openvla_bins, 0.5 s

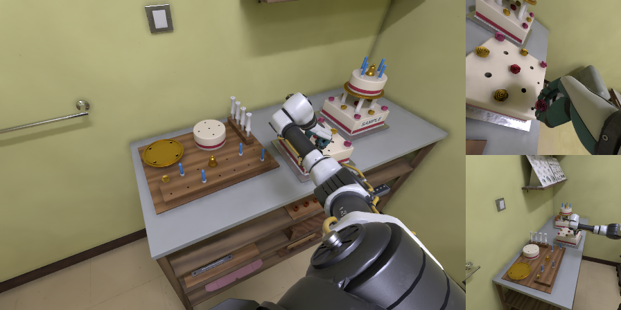R 303 -30 853, 2 72 69, 99 -13 11, 19, tips 15 29 124, 24 64 125, 6 63 125, -10 43 56, -22 42 51. Base. Head -41 44. Camera 717, 0 -72 -70

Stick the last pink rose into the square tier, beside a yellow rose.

128 135 135 128 128 128 12 128 128 128 128 128 128 128 128 128 128 128 128 128 128 128 128 128 128 128 128
